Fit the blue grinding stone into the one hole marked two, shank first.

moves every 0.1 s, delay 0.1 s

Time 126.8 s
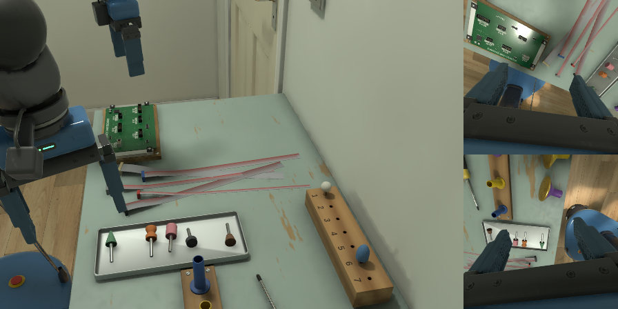C536 R452593347509600497410507458094e376559376 L448591454502600499545499411094e370548474

hold
B500498503
B500492511
B499483521
B499475532
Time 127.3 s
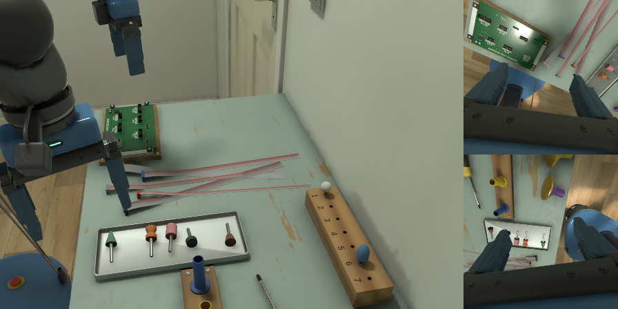C536 R455592348509600497411507456094e377559376 L447591455502600499547498412094e370548473

B499468541
B499462549
B499457556
B500454561
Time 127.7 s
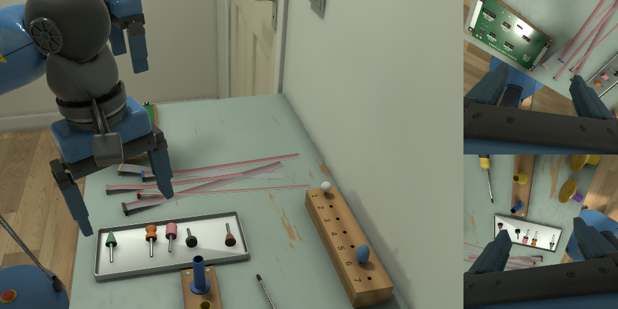C536 R469592352510600498417507444094e387559370 L447591457502600500559498419094e368548466

B500452563
B500450565
B500451565
B500453563
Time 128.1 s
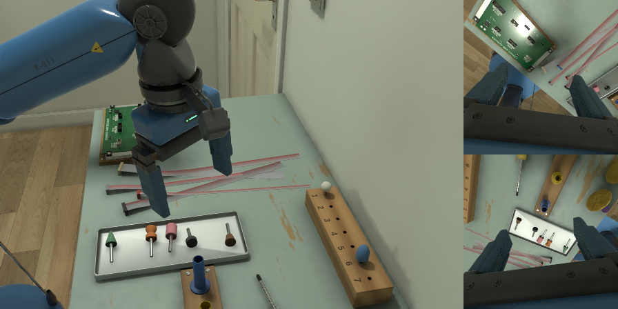C536 R491593363510600500432507427094e410559363 L447591461502600500575498434094e368548451

R500500500 L500500500 B499456558
B499460552
B499466544
B500473536
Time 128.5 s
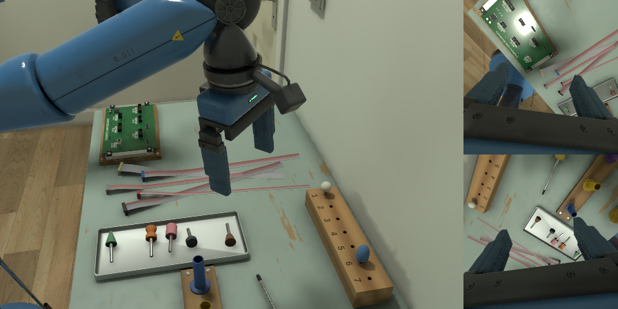C536 R504593373509600502443507418094e422559361 L446591463502600501584499445094e369548443

B499481526
B499489516
hold
hold
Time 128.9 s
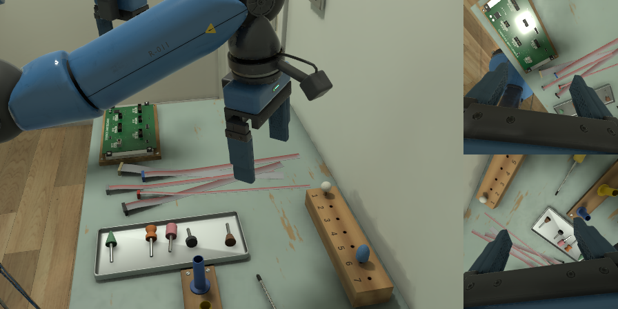C536 R510593379509600502449507414094e430559361 L446592465502600501587499451094e370548438

hold
hold
hold
hold
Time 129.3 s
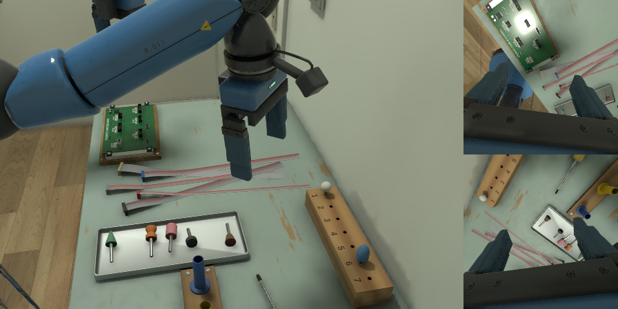C536 R509592379509600502449507414094e430559361 L445591465502600501587498451094e370548438

hold
hold
hold
R502501500499499498500
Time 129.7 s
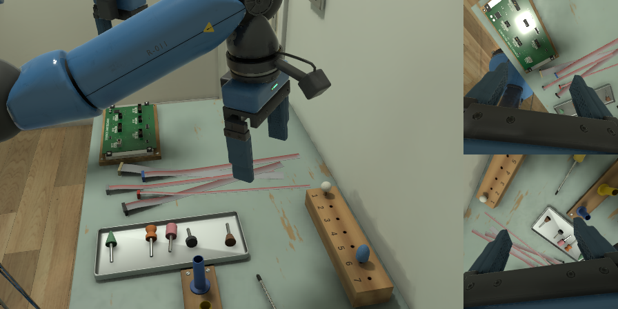C536 R509593379509600502449507414094e430559361 L445592465502600501587499451094e370548438

R506504498498498496500
R513509496497497493500
R519513495496495490500
R522516494495494488500
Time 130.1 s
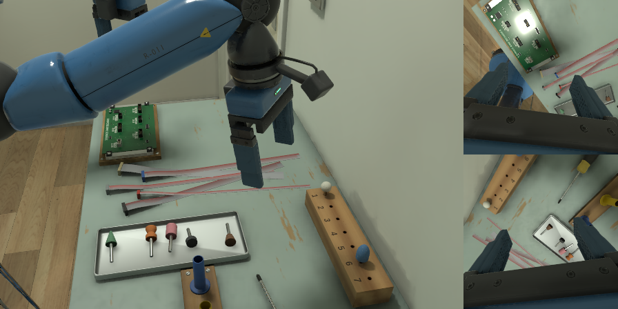C536 R513596378517598499453508412094e429559361 L445591465502600501587498451094e370548438

R524517493494493486500
R524517493494493485500
R524517493494493485500
R525516494494493485500
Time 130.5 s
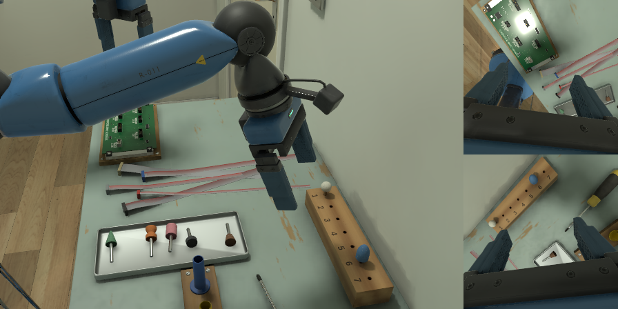C536 R524603375537593494464509407094e426560360 L445591465502600501587498451094e370548438

R525516494494493485500
R525517493494493485500
R525517493494493485500
R525516494494493485500
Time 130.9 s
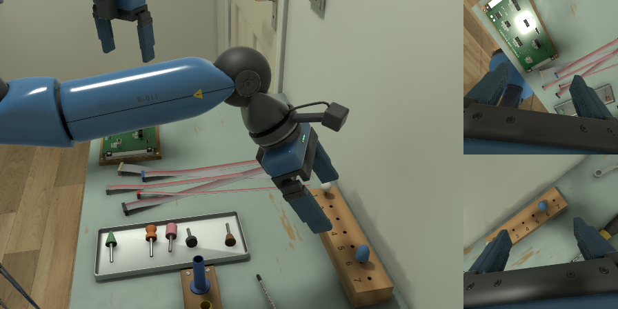C536 R535611373557582491476506403094e424560360 L445591465502600501587498451094e370548438

R524515495494493485500
R522513495494494486500
R519512495495495488500
R514509497497496491500
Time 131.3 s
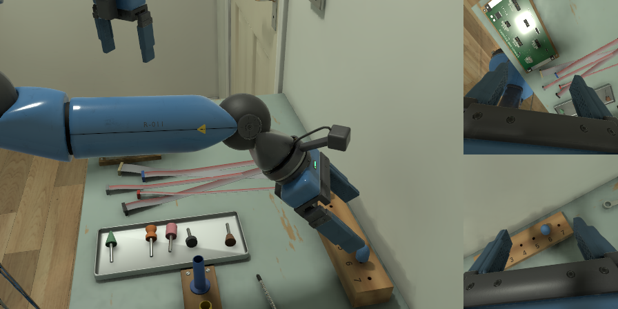C536 R546617371574567491486502401094e426560360 L445591465502600501587498451094e370548438

R508505498498497494500
R503501499
hold
hold
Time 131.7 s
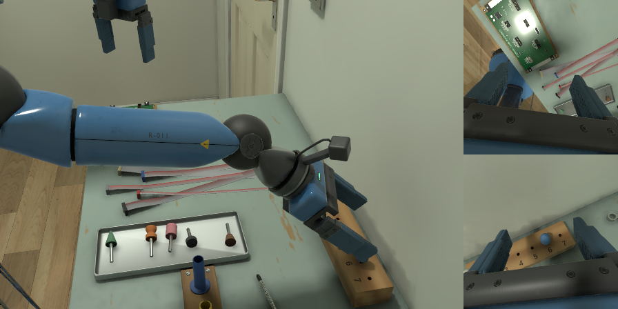C536 R549619370578562492490500401094e428560360 L445592465502600501587499451094e370548438

R500500500
R501501500500500500460
R504504499500500500460
R507509498500500500460
